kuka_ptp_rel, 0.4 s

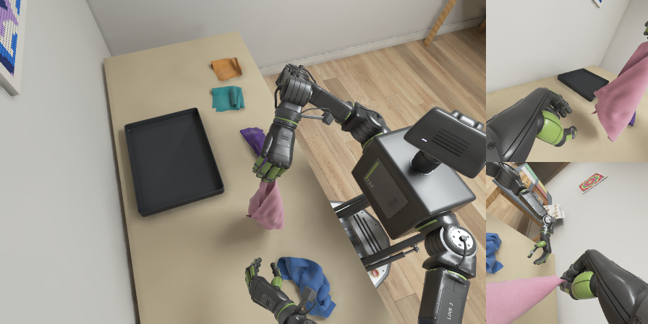R joints 117 38 -68 91 102 -71 -9, 486 -69 1165, 40 12 -91, 35 89 28, 0, tips 13 39 125, 20 50 126, 4 49 125, -13 47 122, -27 49 110. L joints 92 47 -83 79 137 -54 6, 544 99 966, -35 -70 -62, -86 50 -7, 26, tips 15 -26 125, 21 -67 125, 4 -67 125, -12 -68 121, -28 -70 110. Torso joints 257. Base. Camera 669 256 1835, -17 -49 -85, -95 32 0

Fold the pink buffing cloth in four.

R: PTP_REL {A1 -4.37, A2 -0.40, A3 5.39, A4 -4.21, A5 9.52, A6 -3.15, A7 -15.55}
R: GRIP(0.3)
L: PTP_REL {A1 -0.79, A2 -4.41, A3 1.75, A4 -6.35, A5 1.78, A6 -6.05, A7 -5.27}
L: GRIP(26.2)
